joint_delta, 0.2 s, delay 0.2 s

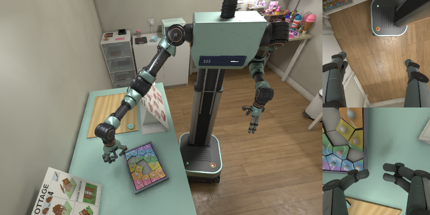R joints 25 36 54 32 -85 32, 496 -545 87, -1 0 -100, 61 -79 -1, 27, tips 0 -23 129, 12 21 131, -12 21 130. L joints -47 7 135 6 -88 1, 173 243 85, 0 -3 -100, -100 7 0, 126, tips 0 75 145, 12 -74 147, -12 -74 147. Torso joints 869. Base. Camera 946 -197 930, -71 -12 -69, -12 99 -5

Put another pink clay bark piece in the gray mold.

R249655647712581756501t500500500i500500500m500500500 L502500499500499500500 B500500500
